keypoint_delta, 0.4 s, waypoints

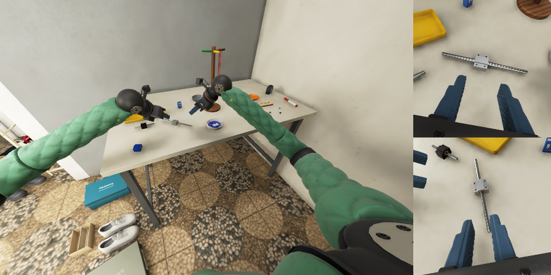R -71 360 644, -65 72 24, 34 0 94, 22. L -219 364 599, 25 69 68, 94 0 -34, 43. Camera 473, 0 64 76, 100 0 0

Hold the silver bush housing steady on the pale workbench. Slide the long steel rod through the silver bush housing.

done
